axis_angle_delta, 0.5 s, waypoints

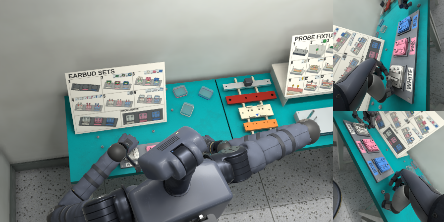R 295 -266 25, 0 0 -100, 95 30 0, 13, tips 18 27 106, 17 66 108, 7 43 74, -10 40 66, -22 39 60. L 417 24 32, 20 13 -97, -51 86 1, 5, tips 18 -32 106, 18 -60 108, 6 -43 71, -10 -41 63, -21 -39 57. Base. Camera -299 273 1659, 44 -26 -86, -39 -92 7

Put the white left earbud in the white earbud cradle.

right position: 0.0 0.0 0.0; thumb: 0.0 0.0 0.0; index: 0.0 0.0 0.0; middle: 0.0 0.0 0.0; ring: 0.0 0.0 0.0; little: 0.0 0.0 0.0
left position: -0.1 0.0 -0.6; rotation: -0.63 0.37 0.68 6.7; gripper: 0.4; thumb: 0.0 -0.1 -0.1; index: 0.0 0.1 -0.1; middle: 0.0 0.0 0.0; ring: 0.0 0.0 0.0; little: 0.0 0.0 0.0
base: 0.0 0.0 0.0
